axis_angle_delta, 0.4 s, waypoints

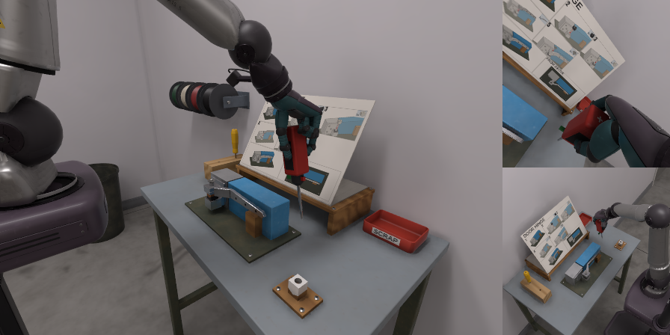R 519 -187 253, 0 -17 -99, 100 0 0, 36, tips 16 20 124, 24 72 126, 6 71 125, -10 43 56, -22 41 51. Base. Camera 116 -547 416, 57 74 -35, 79 -61 -1

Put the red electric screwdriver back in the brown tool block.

position: -0.1 1.5 -8.1; rotation: 0.98 -0.04 -0.18 2.7; gripper: 2.1; thumb: 0.2 3.0 -0.9; index: -0.1 -1.5 -0.4; middle: 0.0 -1.5 -0.5; ring: 0.0 0.0 0.0; little: 0.0 0.0 0.0
base: 0.0 0.0 0.0
